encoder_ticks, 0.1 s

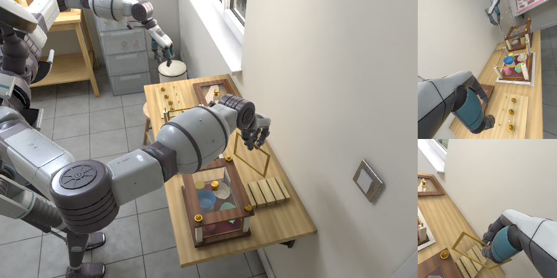R joints 130 58 -106 93 91 -49 10, 827 -321 289, 2 0 -100, 90 43 2, 0, tips 21 48 153, 33 67 155, 9 68 155. L joints 133 82 -111 115 101 -51 -17, 621 380 238, 0 0 -100, -71 71 0, 19, tips 21 -31 153, 23 -86 155, 9 -55 93. Torso joints 462. Base. Camera 479 -1037 1067, 19 69 -70, 97 -25 1
3532,2713,839,3105,3084,1490,2162,0,21,48,153,33,67,155,9,68,155,3565,2985,790,3355,3201,1466,1859,19,21,-31,153,23,-86,155,9,-55,93,462,0,0,2048

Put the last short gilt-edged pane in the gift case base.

3534,2711,892,3108,3194,1439,1996,0,22,56,151,33,63,153,9,64,153,3565,2985,791,3355,3201,1465,1859,19,21,-31,153,22,-85,155,9,-54,92,462,0,0,2048
